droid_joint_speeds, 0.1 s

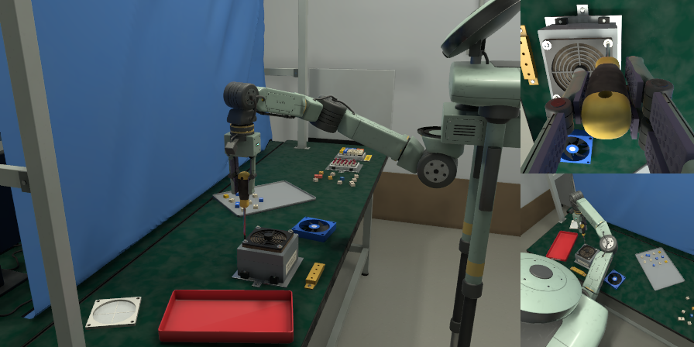R joints 4 113 -83 68 -71 104 -19, 719 323 270, 0 0 -100, 100 -5 0, 30. Torso joints 605. Base. Camera 257 1463 712, 32 -89 -31, -94 -33 -2

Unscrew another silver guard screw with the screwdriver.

[-0.03, 0.13, -0.21, -0.06, 0.17, -0.10, 2.12, 0.82, 0.000, 0.000, 0.000, 0.00]
